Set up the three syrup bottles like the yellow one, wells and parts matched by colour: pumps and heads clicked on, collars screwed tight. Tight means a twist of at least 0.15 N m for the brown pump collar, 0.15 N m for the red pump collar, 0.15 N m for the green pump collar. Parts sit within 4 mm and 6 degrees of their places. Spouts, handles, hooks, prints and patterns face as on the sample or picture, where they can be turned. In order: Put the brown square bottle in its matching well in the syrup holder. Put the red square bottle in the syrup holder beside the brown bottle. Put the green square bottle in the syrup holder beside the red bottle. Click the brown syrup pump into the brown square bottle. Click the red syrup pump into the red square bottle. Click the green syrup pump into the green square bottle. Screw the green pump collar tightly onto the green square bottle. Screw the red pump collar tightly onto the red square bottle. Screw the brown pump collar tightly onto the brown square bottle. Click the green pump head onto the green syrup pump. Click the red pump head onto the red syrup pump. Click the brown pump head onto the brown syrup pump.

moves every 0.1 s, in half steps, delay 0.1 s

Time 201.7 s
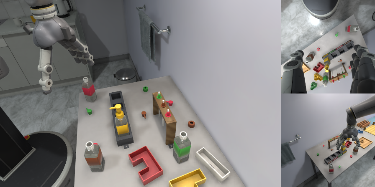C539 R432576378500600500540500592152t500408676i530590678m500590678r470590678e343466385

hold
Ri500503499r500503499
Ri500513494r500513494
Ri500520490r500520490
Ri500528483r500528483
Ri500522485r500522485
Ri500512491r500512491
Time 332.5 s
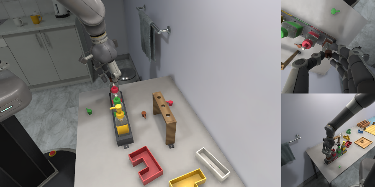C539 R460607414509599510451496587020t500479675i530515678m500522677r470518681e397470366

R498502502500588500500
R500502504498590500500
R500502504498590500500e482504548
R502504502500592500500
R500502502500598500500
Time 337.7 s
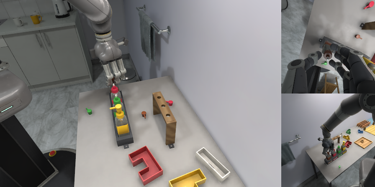C539 R460609415500600500572500431040t500468676i530515678m500530678r470515678e390474389

R500498500500396500500
R498500500500396500500
R500500500500396500500e513496479
R500500498500396500500
R500500500500396500500
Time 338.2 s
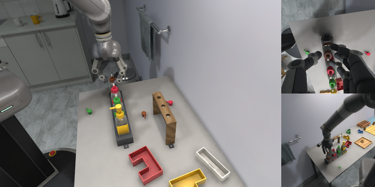C539 R460609415501600500597499525040t500468676i530515678m500530678r470515678e394473382

R500500500500396502500
R500498500500394502500
R500500500500394500500
R500500500500396500500
R498500500500396500500e510502481
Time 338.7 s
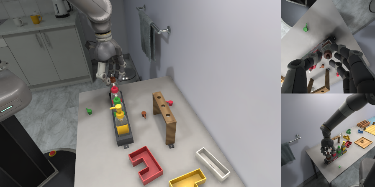C539 R460609415500600500529500596040t500468676i530515678m500530678r470515678e399473374

R500500498500396500500
R500498500500396500500
R500498500500396500500
R500500500500394500500
R500502500500394500500
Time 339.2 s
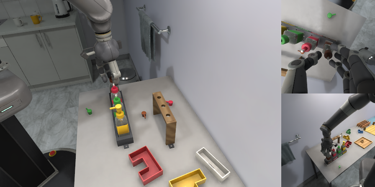C539 R460608415500600500433500574040t500468676i530515678m500530678r470515678e402474368

R500500498500396500500e515504480
R498500498500396500500
R498500500500402500500
R500500500500440500500
hold
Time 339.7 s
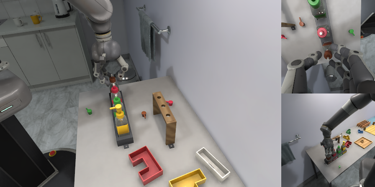C539 R460609414500600500400500496040t500468676i530515678m500530678r470515678e406475362

hold
hold
R500500500500500500500t500504500i500540507m500496500r500541507
R500500500t500512500i500609479m500488500r500610479
Ri500602476m500488500
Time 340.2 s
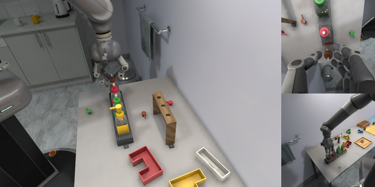C539 R460609415500600500400500495032t500471676i530558685m500527678r470558685e406475362

Rt500503499i500566472m500495498r500566472
Rt500511496i500517489m500482493r500516489
Rt500521491i500495504m500467484r500495504
Rt500528487i500492506m500459478
Ri500492506r500492506
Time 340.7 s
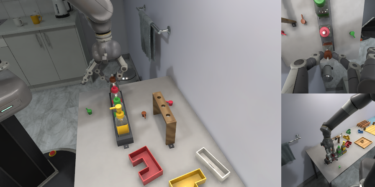C539 R460609415500600500400500495021t500476675i530616664m500521677r470616664e406475362

Rt500528487i500492505m500459478r500492505
Rt500527488i500492505r500492505
Ri500492505r500492505
Ri500492505r500492505
Ri500492505r500492505
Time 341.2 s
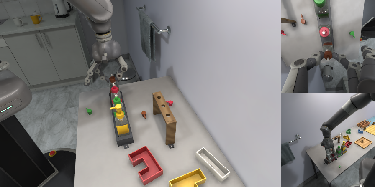C539 R460609415500600500400500495021t500477675i530605671m500521677r470605671e406475362

Ri500492504r500493504
hold
Ri500495502r500494502
Ri500497501r500498500
Ri500484506r500486506
Ri500482507r500482506
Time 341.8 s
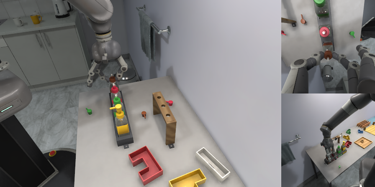C539 R460609415500600500400500495021t500477675i530595676m500521677r470595676e406475362

Ri500482506r500482506
Ri500482505r500482505
Ri500482504r500482504
Ri500481503r500481503
Ri500481502r500481502
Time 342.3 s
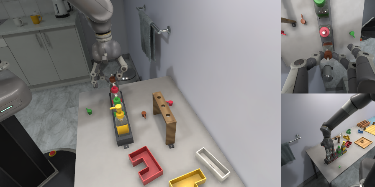C539 R460609415500600500400500495021t500477675i530566685m500521677r470567685e406475362

Ri500481501r500481501
hold
hold
Ri500500498r500500498
Ri500482498r500482498
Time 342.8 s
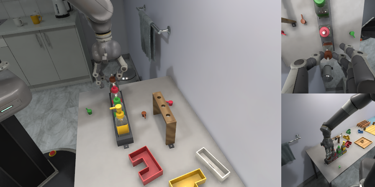C539 R460609415500600500400500495021t500477675i530545686m500521677r470546686e406475362

Ri500482498r500482498
Ri500482497r500482498
Ri500487497r500485497
Ri500490497r500489497
Ri500492497r500491497
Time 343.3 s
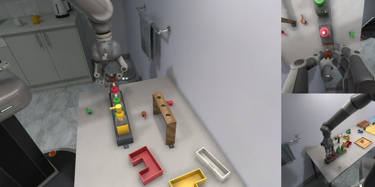C539 R460609415500600500400500495021t500477675i530522682m500521677r470521682e406475362

hold
hold
R500500500500544500500
R500500500500590500500
R500500500500602500500
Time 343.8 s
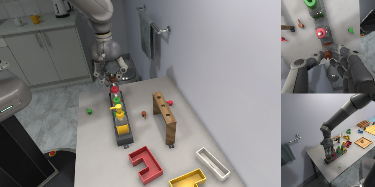C539 R460609415500600500404500529021t500477675i530517680m500521677r470517680e405475364

R500500498500602500500e480494530
R500500498500602500500
R498498500500602500500
R500500500498602500500
R500500500498604500500
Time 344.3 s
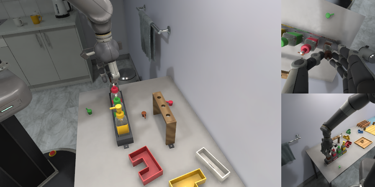C539 R460609415500600500472500596021t500477675i530517680m500521677r470517680e401474371

R500500500500602500500
R500498498500602500500
R500498498500602500500
R498500500500602500500
R498500500498602500500e482500532
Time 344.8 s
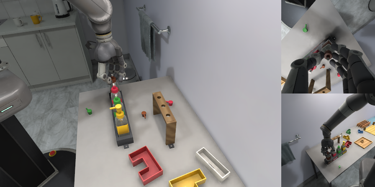C539 R460609415500600501566500575021t500477675i530517680m500521677r470517680e397473377

R500500500498604500500
R500500502500604500500
R500500498500602500500
R498500498500602500500
R498500502500602500500
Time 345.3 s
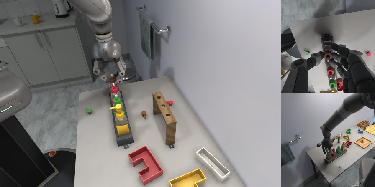C539 R460609414500600500599500485021t500477675i530517680m500521677r470517680e393474385

R500500500500602500500e482504532
R500500498500602500500
R498500500500602500500
R500500500500602500500
R500500500500602500500
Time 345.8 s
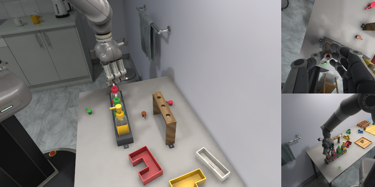C539 R460609415500600500541500409021t500477675i530517680m500521677r470517680e389475393

R500500500500602500500
R500500500500602500500
R498500500500600500500
R500500500498586500500e490508517
R500498500500568500500e501498494
